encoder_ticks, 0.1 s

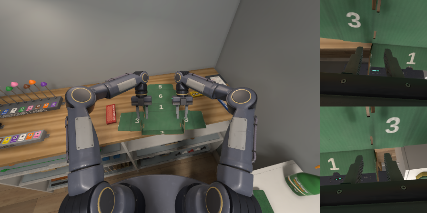R joints 12 67 45 63 -43 107 36, 483 -125 65, -58 -2 -82, 4 -100 0, 37. L joints 10 67 43 63 -39 104 41, 479 102 66, -57 -2 -82, 4 -100 0, 37. Torso joints 484. Base. Head 0 50. Camera 51 0 673, 64 0 -77, 0 -100 0
2179,2815,2558,2760,1563,3260,2453,37,2159,2810,2541,2769,1605,3226,2513,37,484,0,0,2048,2049,2618

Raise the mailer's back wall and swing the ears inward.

2160,2779,2563,2745,1535,3228,2441,37,2123,2808,2537,2680,1566,3228,2471,37,483,0,0,2048,2049,2618
